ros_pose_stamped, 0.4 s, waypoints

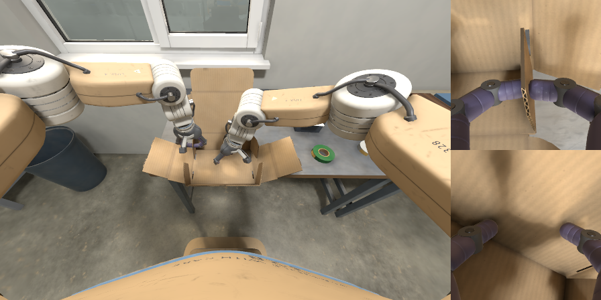R 467 0 19, 24 21 -95, -65 76 0, 58, tips 0 -35 145, 0 40 146. L 484 127 64, 21 -1 -98, 2 100 0, 0, tips 0 9 128, 0 -6 131. Base. Head 0 52. Camera 100 1 535, 62 0 -79, 0 -100 0
right_pose: {position: {x: 0.4672, y: 0.0002, z: 0.0187}, orientation: {x: -0.341, y: 0.927, z: 0.057, w: 0.149}}
right_gripper: {position: 0.0577}
right_thumb: {thumb_x: 0.0000, thumb_y: -0.0345, thumb_z: 0.1452}
right_index: {index_x: 0.0000, index_y: 0.0398, index_z: 0.1461}
left_pose: {position: {x: 0.4841, y: 0.1266, z: 0.0638}, orientation: {x: 0.008, y: 0.994, z: -0.002, w: 0.107}}
left_gripper: {position: 0.0000}
left_thumb: {thumb_x: 0.0000, thumb_y: 0.0093, thumb_z: 0.1282}
left_index: {index_x: 0.0000, index_y: -0.0059, index_z: 0.1307}
base: {forward: 0.0000, left: 0.0000, turn_left: 0.000}
head: {pan: -0.001, tilt: 0.907}

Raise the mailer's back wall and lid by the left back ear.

right_pose: {position: {x: 0.4744, y: -0.0035, z: 0.0174}, orientation: {x: -0.342, y: 0.927, z: 0.047, w: 0.146}}
right_gripper: {position: 0.0856}
right_thumb: {thumb_x: 0.0000, thumb_y: -0.0545, thumb_z: 0.1467}
right_index: {index_x: 0.0000, index_y: 0.0525, index_z: 0.1473}
left_pose: {position: {x: 0.4789, y: 0.1254, z: 0.0487}, orientation: {x: 0.012, y: 0.996, z: -0.004, w: 0.083}}
left_thumb: {thumb_x: 0.0000, thumb_y: -0.0021, thumb_z: 0.1206}
left_index: {index_x: 0.0000, index_y: 0.0149, index_z: 0.1145}
base: {forward: 0.0001, left: -0.0001, turn_left: 0.000}
head: {pan: -0.001, tilt: 0.904}
